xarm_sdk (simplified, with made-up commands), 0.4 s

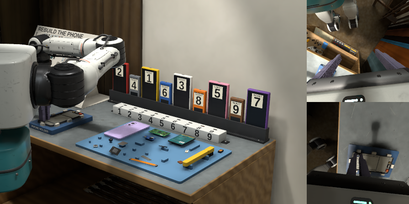R 519 -92 39, 0 0 -100, 77 -64 0, 9. L 337 159 180, 0 0 -100, 0 100 0, 128. Camera -1168 -424 639, 95 -3 -31, -3 -100 1
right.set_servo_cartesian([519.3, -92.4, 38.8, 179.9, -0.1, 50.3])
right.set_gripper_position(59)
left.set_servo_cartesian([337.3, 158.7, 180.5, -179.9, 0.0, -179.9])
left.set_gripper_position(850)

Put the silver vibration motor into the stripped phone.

right.set_servo_cartesian([519.2, -92.4, 35.8, 179.9, -0.1, 50.3])
right.set_gripper_position(159)
left.set_servo_cartesian([337.2, 158.9, 180.5, -179.9, 0.0, -179.9])
